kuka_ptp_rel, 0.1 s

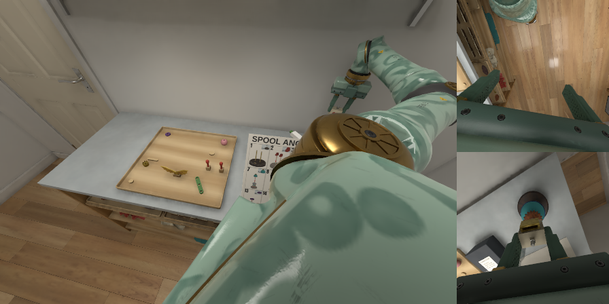R joints 101 121 -89 63 -135 115 -15, 44 -786 241, 0 -1 -100, -99 -15 1, 39. L joints 137 61 -110 125 154 -115 99, 349 264 376, 0 0 -100, 0 100 0, 110. Torso joints 384. Base. Head -55 48. Camera 95 -65 599, 38 -55 -74, -82 -57 0

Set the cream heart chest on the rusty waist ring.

R: PTP_REL {A1 1.58, A2 0.31, A3 -2.28, A4 0.06, A5 0.58, A6 -1.77, A7 0.86}
R: GRIP(32.0)
L: PTP_REL {A1 0.00, A2 0.02, A3 0.01, A4 0.10, A5 -0.03, A6 0.03, A7 0.05}
